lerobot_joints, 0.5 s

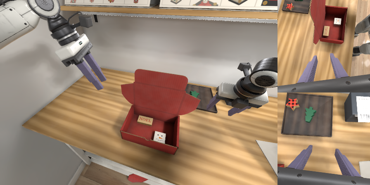R joints 116 69 -121 114 78 -73 69, 477 -373 96, 30 -13 -95, -38 -92 1, 78. L joints 95 40 -73 85 106 -96 -41, 509 151 230, 0 -34 -94, -100 0 0, 44. Torso joints 398. Base. Head 0 42. Camera 153 0 494, 74 0 -67, 0 -100 0
{"right_j1.pos": 115.8, "right_j2.pos": 68.9, "right_j3.pos": -120.8, "right_j4.pos": 114.3, "right_j5.pos": 77.7, "right_j6.pos": -73.3, "right_j7.pos": 68.9, "right_grip.pos": 61, "left_j1.pos": 94.7, "left_j2.pos": 40.2, "left_j3.pos": -73.0, "left_j4.pos": 85.0, "left_j5.pos": 105.6, "left_j6.pos": -95.6, "left_j7.pos": -41.1, "left_grip.pos": 34, "t1.pos": 398.1, "forward.pos": 0.0, "left.pos": 0.0, "turn_left.pos": 0.0, "pan.pos": 0.0, "tilt.pos": 42.0}

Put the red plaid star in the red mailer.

{"right_j1.pos": 106.1, "right_j2.pos": 45.7, "right_j3.pos": -120.5, "right_j4.pos": 85.1, "right_j5.pos": 75.1, "right_j6.pos": -62.4, "right_j7.pos": 73.1, "right_grip.pos": 61, "left_j1.pos": 94.7, "left_j2.pos": 40.1, "left_j3.pos": -73.0, "left_j4.pos": 84.9, "left_j5.pos": 105.7, "left_j6.pos": -95.7, "left_j7.pos": -41.1, "left_grip.pos": 34, "t1.pos": 397.4, "forward.pos": 0.0, "left.pos": -0.1, "turn_left.pos": 0.0, "pan.pos": 0.2, "tilt.pos": 41.9}
